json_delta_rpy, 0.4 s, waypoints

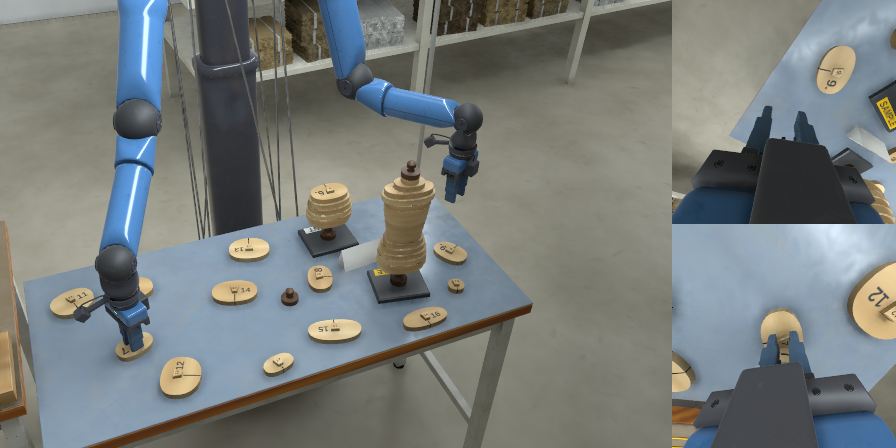R 527 -425 26, 0 0 -100, 93 37 0, 17. L 423 444 121, 0 0 -100, 44 -90 0, 34. Base. Camera 1633 -470 1166, -71 34 -62, 41 91 3

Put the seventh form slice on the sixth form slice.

{"right": {"position": {"x": -38.4, "y": 113.6, "z": 70.5}, "rotation": {"roll": 0.2, "pitch": 0.3, "yaw": -3.6}, "grip": 0.00}, "left": {"position": {"x": 0.4, "y": -0.2, "z": 0.2}}, "base": {"forward": -0.1, "left": 0.1, "turn_left": 0.0}}
